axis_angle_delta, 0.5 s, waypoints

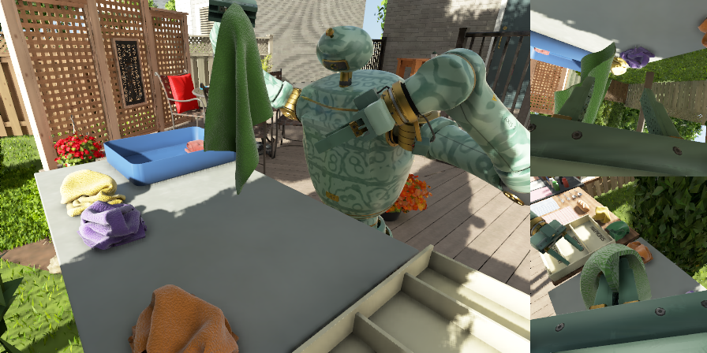R 571 3 1267, 49 75 -45, 86 -49 12, 3. L 539 264 1071, 35 -75 -57, 91 42 1, 60. Base. Camera 975 620 1232, -58 -72 -39, -78 62 1

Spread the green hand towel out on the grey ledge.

right position: 0.9 0.4 -0.1; rotation: -0.01 0.00 -1.00 16.5; gripper: 0.0
left position: 0.0 0.0 0.0
base: 0.0 0.0 0.0
